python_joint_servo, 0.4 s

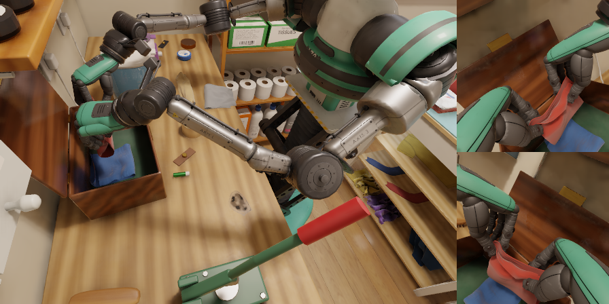R joints 67 25 -56 72 56 -50 20, 675 -47 196, 16 28 -95, 90 34 26, 3, tips 16 35 125, 22 54 127, 4 52 126, -13 48 122, -28 49 109. L joints 56 17 -39 78 37 -59 22, 665 36 198, 20 -27 -94, -93 26 -27, 0, tips 17 -37 126, 24 -53 126, 6 -50 127, -13 -47 122, -28 -48 109. Torso joints 323. Base. Camera 547 470 614, -28 -57 -78, -94 33 10
right.servo_j([1.178, 0.440, -0.973, 1.265, 0.974, -0.873, 0.346])
right.gripper.move(0.003)
right.move_thumb(0.016, 0.035, 0.125)
right.move_index(0.022, 0.054, 0.127)
right.move_middle(0.004, 0.052, 0.126)
right.move_ring(-0.013, 0.048, 0.122)
right.move_little(-0.028, 0.049, 0.109)
left.servo_j([0.984, 0.301, -0.678, 1.365, 0.650, -1.035, 0.392])
left.gripper.move(0.000)
left.move_thumb(0.017, -0.037, 0.126)
left.move_index(0.024, -0.053, 0.126)
left.move_middle(0.006, -0.050, 0.127)
left.move_ring(-0.013, -0.047, 0.122)
left.move_little(-0.028, -0.048, 0.109)
torso.move(0.323)
base.move(0.000, 0.000, 0.000)

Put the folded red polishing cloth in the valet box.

right.servo_j([1.174, 0.349, -1.008, 1.037, 1.009, -0.698, 0.212])
right.gripper.move(0.000)
right.move_thumb(0.018, 0.067, 0.111)
right.move_index(0.019, 0.034, 0.118)
right.move_middle(0.005, 0.044, 0.122)
left.servo_j([0.996, 0.240, -0.695, 1.146, 0.655, -0.850, 0.284])
left.move_thumb(0.019, -0.070, 0.111)
left.move_index(0.019, -0.032, 0.117)
left.move_middle(0.005, -0.039, 0.121)
left.move_ring(-0.013, -0.048, 0.122)
left.move_little(-0.028, -0.049, 0.109)
